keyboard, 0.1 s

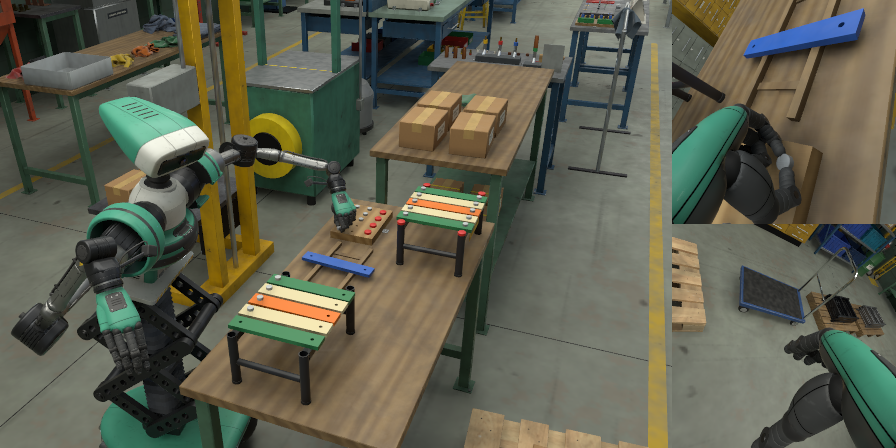R -433 873 1063, 0 100 1, 52 0 -85, 96, tips 15 -12 123, 21 106 124, 4 106 125, -13 107 122, -28 104 102. L -3 1155 2060, 0 100 0, -34 0 94, 5, tips 18 -31 106, 18 -60 107, 7 -44 71, -10 -40 63, -21 -39 57. Base. Camera 1179, -1 48 88, 100 2 0

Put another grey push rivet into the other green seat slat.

L> r3 x5 little 0 -1 -1
